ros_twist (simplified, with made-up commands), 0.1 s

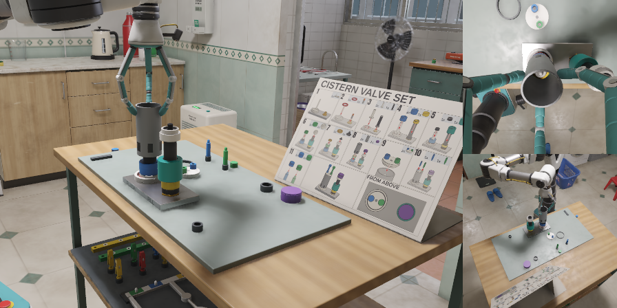R 310 -431 1003, -2 -2 -100, -72 -69 2, 54, tips 0 -31 199, 31 18 200, -29 17 199. Base. Camera -410 -1216 1240, 76 57 -31, 61 -80 3

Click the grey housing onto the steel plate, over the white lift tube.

twist: {linear: {x: -0.002, y: -0.001, z: -0.007}, angular: {x: 0.00, y: 0.00, z: 0.00}}
gripper: {position: 0.039}
thumb: {thumb_x: 0.000, thumb_y: 0.000, thumb_z: 0.000}
index: {index_x: 0.000, index_y: 0.000, index_z: 0.000}
middle: {middle_x: 0.000, middle_y: 0.000, middle_z: 0.000}
cmd_vel: {linear: {x: 0.000, y: 0.000}, angular: {z: 0.00}}
